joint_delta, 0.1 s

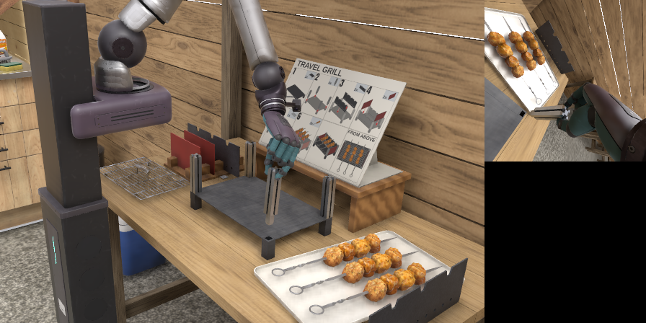R joints 25 44 -18 118 109 -33 -71, 262 -344 227, -42 -1 -91, 2 -100 0, 9, tips 15 30 124, 15 63 125, 7 45 63, -11 43 56, -22 42 51. Torso joints 855. Base. Camera -470 -1164 686, 57 73 -37, 79 -61 2

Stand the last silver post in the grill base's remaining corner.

R499546495484484514542491t501514496i502486496r500500500l500500500
